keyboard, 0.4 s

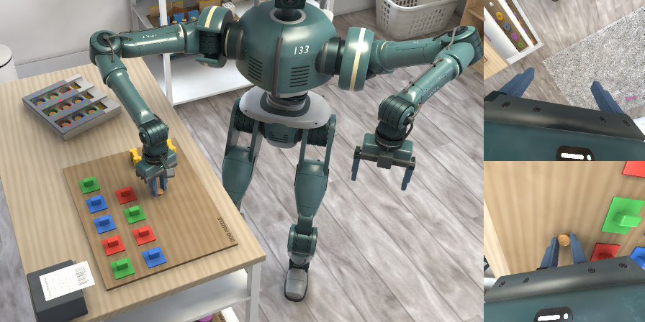R -211 1214 1203, -1 100 0, -71 0 -71, 23. L 358 1006 1041, 0 100 0, 97 0 -26, 110. Base. Camera 2092, 1 67 74, 100 -2 0

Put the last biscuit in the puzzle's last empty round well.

R> a27 r48 w34 x3
